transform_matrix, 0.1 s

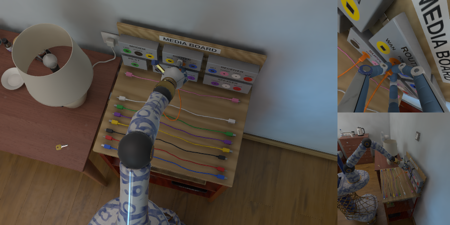R 739 -68 956, 78 -19 -60, 8 -92 39, 5, tips 0 -13 145, 3 2 140, -14 7 146. Base. Camera 92 -105 2248, 33 4 -94, 12 -99 0
matrix: 0.622 0.079 0.779 0.739 0.354 -0.916 -0.190 -0.068 0.698 0.394 -0.598 0.956; gripper: 0.005; thumb: 0.000 -0.013 0.145; index: 0.003 0.002 0.140; middle: -0.014 0.007 0.146
base: 0.000 0.000 0.000

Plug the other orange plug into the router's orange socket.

matrix: 0.621 0.077 0.780 0.745 0.353 -0.916 -0.191 -0.069 0.700 0.394 -0.596 0.956; gripper: 0.000; thumb: 0.000 -0.003 0.140; index: -0.001 0.000 0.138; middle: 0.001 -0.004 0.137
